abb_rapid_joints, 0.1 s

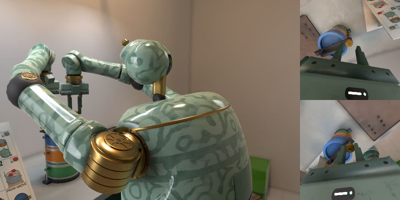R joints 131 17 -96 64 -114 129 36, 594 -120 258, -1 0 -100, -56 -83 0, 26. L joints 129 3 -87 51 -127 139 144, 590 38 275, 1 1 -100, 56 83 1, 37. Torso joints 202. Base. Camera -214 641 462, 50 -86 -14, -86 -50 1
T_ROB_R: MoveAbsJ [131.3,17.4,-96.4,64.2,-113.9,128.8,35.6], vmax, fine, tool0;
T_ROB_R: g_MoveTo 25.7;
T_ROB_L: MoveAbsJ [128.5,3.2,-86.9,51.3,-127.4,138.8,143.9], vmax, fine, tool0;
T_ROB_L: g_MoveTo 36.9;
Set_torso [202.3];
Set_base [0.0,0.0,0.0];

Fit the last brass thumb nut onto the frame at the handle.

T_ROB_R: MoveAbsJ [130.6,17.9,-96.1,65.3,-114.0,128.1,36.6], vmax, fine, tool0;
T_ROB_R: g_MoveTo 0.0;
T_ROB_L: MoveAbsJ [128.5,3.2,-86.9,51.4,-127.4,138.8,143.9], vmax, fine, tool0;
Set_base [-0.1,0.2,0.0];
